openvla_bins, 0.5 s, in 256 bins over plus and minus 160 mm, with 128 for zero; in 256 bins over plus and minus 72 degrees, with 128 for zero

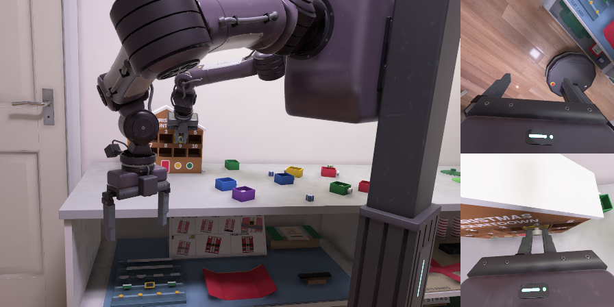R -192 -54 1381, -17 68 71, 98 2 21, 20. L -189 149 729, -6 98 20, 68 -11 72, 110. Base. Camera 372, 6 -98 -20

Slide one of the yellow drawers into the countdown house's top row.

130 130 132 128 129 127 88 128 128 128 128 128 128 255 128 128 128
